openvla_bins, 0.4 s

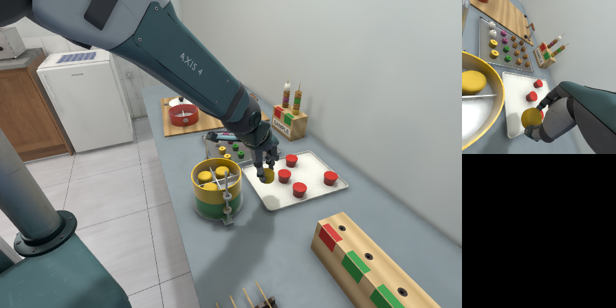R 95 46 629, 15 86 48, 52 -49 70, 21, tips 15 22 125, 15 71 126, 7 44 70. Base. Camera 1382, -2 -81 -58

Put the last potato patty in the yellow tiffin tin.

72 110 113 128 114 117 15 128 128 128 128 128 128 128 128 128 128 128 128
